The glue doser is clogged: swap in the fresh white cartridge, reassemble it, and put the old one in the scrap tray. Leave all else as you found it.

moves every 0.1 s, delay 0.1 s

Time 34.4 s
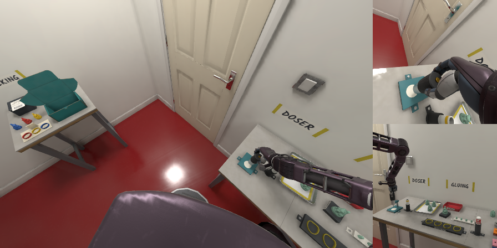C557 R594661303501600500500500600033t513516604i519562605m505561605r492535548l482535543e614567242

R498498501500445500500m500491497r499501499
R498498501500445500500e494500522
R498498501500445500500e492513518
R498499500499446500500
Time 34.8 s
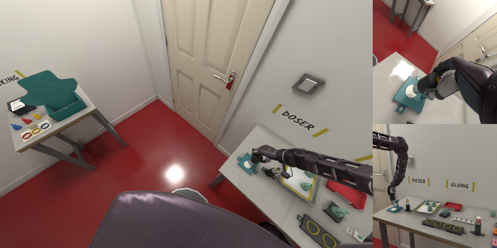C557 R594661303500600501427500568033t514516604i519562606m505561605r491536547l482535543e613564248

R498499500499446500500
R498499500499445500500
R498499500499445500500
R498499500500445500500
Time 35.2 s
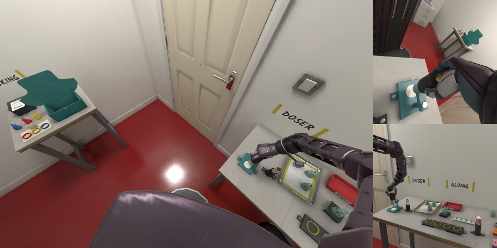C557 R595661303500600500400500494032t514516604i519562606m505561605r491536547l482535543e607570260

R498499500500445500500
R498499500499445499500t499521494
R498499500499446499500
R498499500500449500500
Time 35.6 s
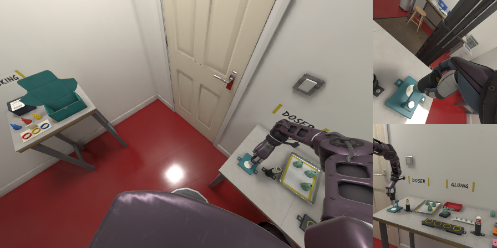C557 R595661303500600500436500423032t514517604i519562606m505561605r491536547l482535543e596573274

R498499500500467500500
hold
hold
Rt500516497i500491498m501492498
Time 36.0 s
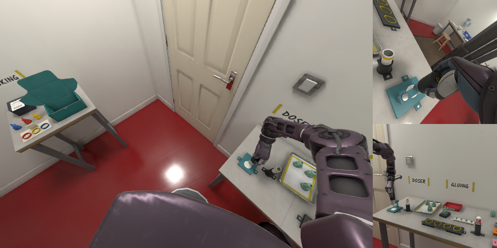C557 R595661303500600499471499404032t513517604i519562606m505562605r491536547l482535543e592572279

R498499500500502500500t500505499i500497499m500497499
R498499500500509500500t500499500i500501500m500501500
R499499500501519500500t500497500i499503500m499503500
R499499499501533500500t500495500i499505500m500505500
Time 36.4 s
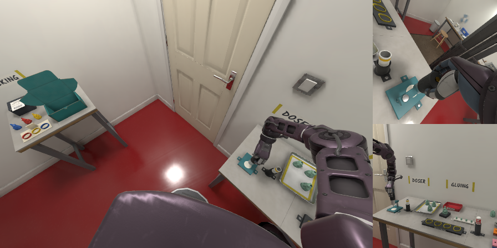C557 R594661303500600499462499408036t513515604i520564606m505563605r491536547l482535543e592573279

R498500499500546500500t500495500i499505500m500505500r500500501l500499503
R499500499500552500500t500497500i500503500m501503500r500498505
R499499499500553500500i501500500r500499504l500498505e524494472
R499499498500554500500l500500503
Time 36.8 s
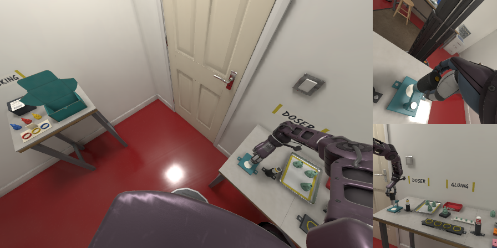C557 R594661303500600500412500452045t513511604i519569606m505568605r491534550l482534545e598574271

R499499499500553500500m500499500r500500502l500500502
R499499499501554500500l501500501
R498499499501554500500r500500502l501500501
R498499499501553500500l501500501
